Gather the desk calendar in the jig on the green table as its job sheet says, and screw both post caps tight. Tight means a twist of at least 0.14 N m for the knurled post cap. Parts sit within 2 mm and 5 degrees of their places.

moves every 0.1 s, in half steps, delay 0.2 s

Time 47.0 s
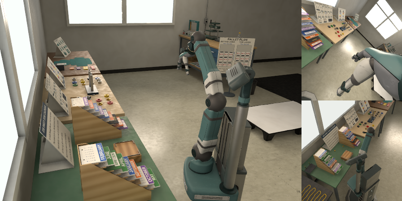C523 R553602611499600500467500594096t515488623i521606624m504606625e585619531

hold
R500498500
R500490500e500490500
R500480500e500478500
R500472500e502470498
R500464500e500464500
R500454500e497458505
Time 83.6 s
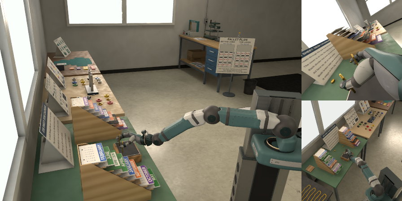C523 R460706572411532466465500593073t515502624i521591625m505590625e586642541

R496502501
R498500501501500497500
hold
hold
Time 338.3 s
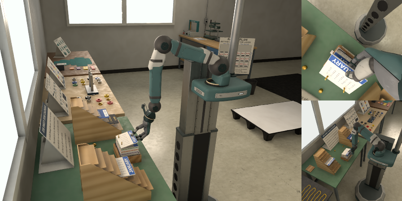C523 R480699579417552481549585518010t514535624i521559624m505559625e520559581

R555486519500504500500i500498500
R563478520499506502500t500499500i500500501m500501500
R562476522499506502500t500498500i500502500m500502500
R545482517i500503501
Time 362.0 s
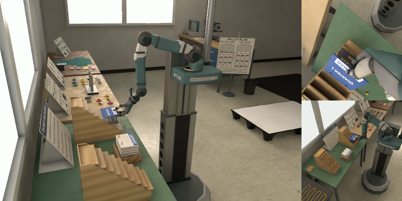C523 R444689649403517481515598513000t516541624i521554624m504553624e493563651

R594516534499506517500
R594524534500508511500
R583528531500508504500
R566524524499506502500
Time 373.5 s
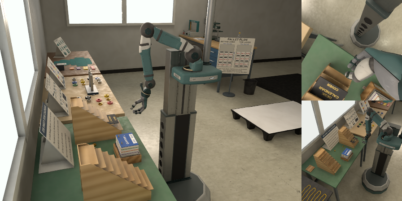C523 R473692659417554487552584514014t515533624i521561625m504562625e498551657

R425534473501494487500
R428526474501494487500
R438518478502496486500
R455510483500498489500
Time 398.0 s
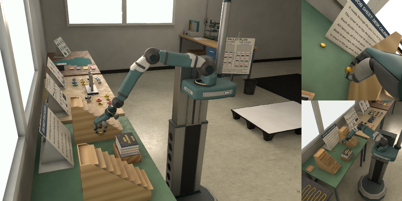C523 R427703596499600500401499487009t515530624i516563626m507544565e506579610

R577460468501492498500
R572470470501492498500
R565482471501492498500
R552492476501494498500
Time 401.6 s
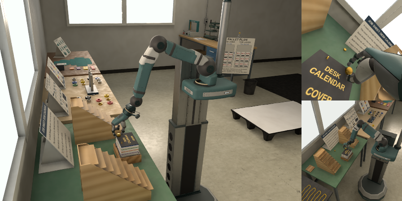C523 R457697581500600500403500475012t504528624i527565626m507545567e514562600

Rt509513499i493487497
Rt512509499
hold
Rt511508499i495492497m500500501
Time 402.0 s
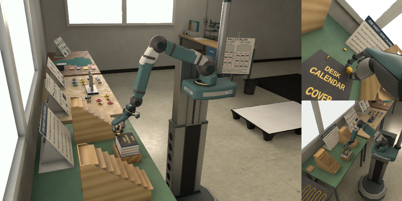C523 R457697581500600500403500475000t502535624i528556625m507545569e514562600

Rt511509498i494492496
Rt512509497i494492496
Rt513510496i494491495
Rt513512496i495490496
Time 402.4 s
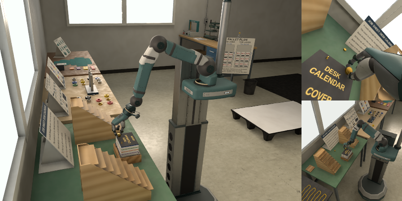C523 R457697581500600500403500475005t505532625i525559626m507545570e514562600

Ri495489496
Rt510514496
Rt505500499i497501500
Rt503498499i498503500
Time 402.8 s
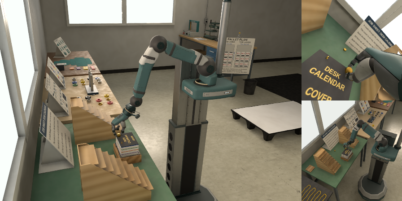C523 R456697581500600500403500475009t513530624i517562626m507545570e514562600

Rt502496499i499505500
Rt499497500i501504500
Rt493499500i507502500
Rt486503500i512497500
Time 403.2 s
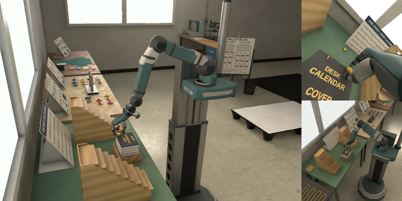C523 R457697581500600500403500475014t517527624i515566626m507545570e514562600

Rt485507500i514493500
Rt490508500i509492500
Rt499509500i501491499
Rt507512499i495488497
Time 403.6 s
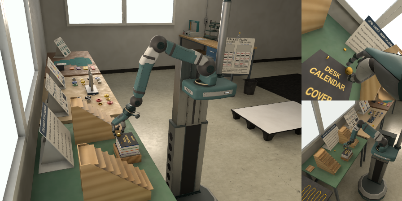C523 R457697581500600500403500475011t504528624i527565626m507545570e514562600

Rt510513498i493487496
Rt511508499i495492497
Rt511508499i495492497
Rt512508498i495492496
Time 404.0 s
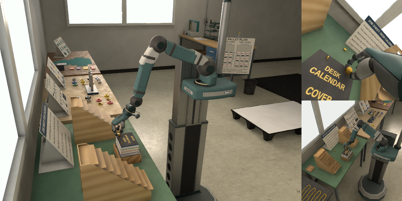C523 R457697581500600500403500475000t502535624i528556626m507545570e514562600

Rt512509497i494492496
Rt513510497i494491496
Rt512511496i494490496
Rt511513496i495489496
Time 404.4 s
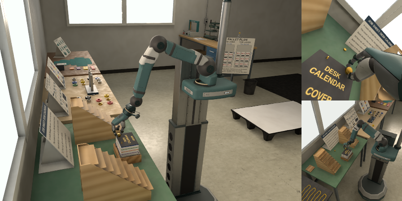C523 R457697581500600500403500475006t507532624i524560626m507545570e514562600

Rt510514495
hold
Rt504499500i498502500
Rt503496500i498505500
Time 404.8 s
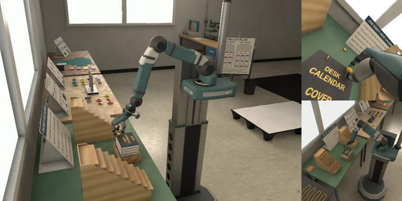C523 R456697581500600500403500475009t514529624i517562626m507545570e514562600

Rt502496500i499505500
Rt496498500i504503500
Rt488501500i510499500
Rt484505500i514495500
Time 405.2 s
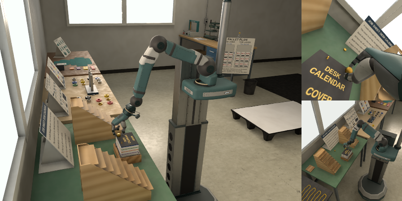C523 R457697581500600500403500475015t517526624i515567626m507545570e514562600

Rt487507500i512493500
Rt496509499i505492499
Rt505511499i497489498
Rt510513498i493487496
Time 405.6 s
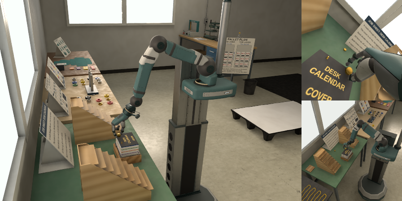C523 R457697581500600500403500475008t501531624i531562626m507545570e514562600

R500500500t511509499i494491497
Rt511508499
Rt511508498i495492497
Rt511509497i494492496
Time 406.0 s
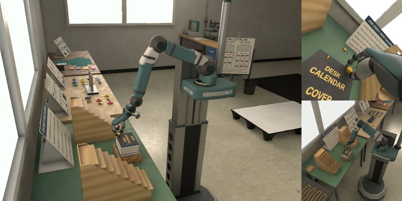C523 R457697581500600500403500475002t504534624i527557625m507545570e514562600

Rt512510497i494492496
Rt512511496i494491496
Rt512513496i495490496
Ri495489496
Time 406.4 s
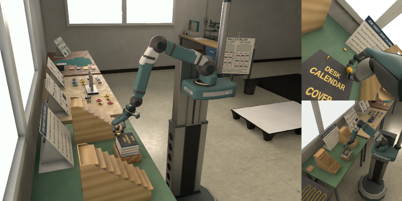C523 R457697581500600500403500475007t508531624i523560626m507545570e514562600

Rt508514495
Rt503500499i497501500
Rt502497499i499504500
Rt501496500i499505500
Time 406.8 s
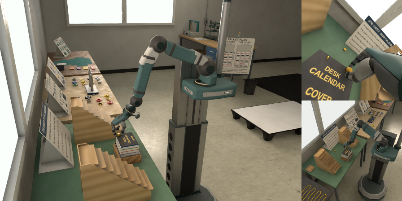C523 R456697581500600500403500475009t516530624i515563626m507545570e514562600

Rt498497500i502503500
Rt491499500i508501500
Rt486504500i514496500
Rt486507500i514493500
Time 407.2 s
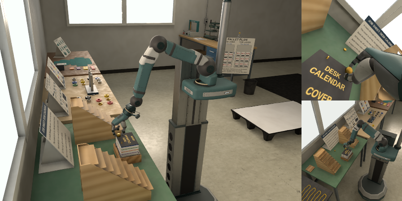C523 R457697581500600500403500475015t516526624i516567626m507545570e514562600

Rt492508500i508492500
Rt501510500i499491499
Rt508512499i494488497
Rt510513498i493488496
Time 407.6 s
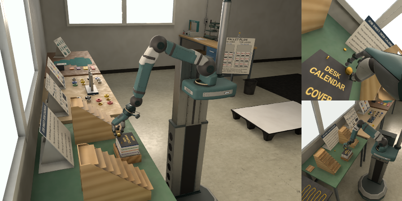C523 R457697581500600500403500475005t501532624i531560626m507545570e514562600

Rt511508499i495492497
hold
Rt512508498i494492497
Rt512509497i494492496
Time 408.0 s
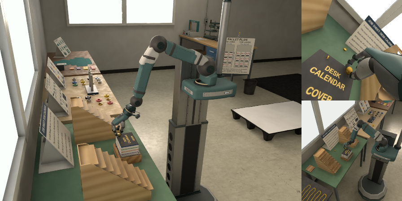C523 R457697581500600500403500475002t503534624i527557626m507545570e514562600

Rt512510496i493491496
Rt512511496i494490496
Rt511513496i495489496
Rt510514496i497488496
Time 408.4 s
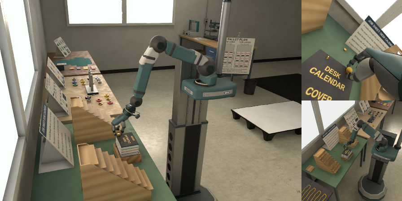C523 R457697581500600500403500475007t509531624i521561626m507545570e514562600

hold
Rt503499499i499502500
Rt501496499i499505500
Rt500496500i500505500
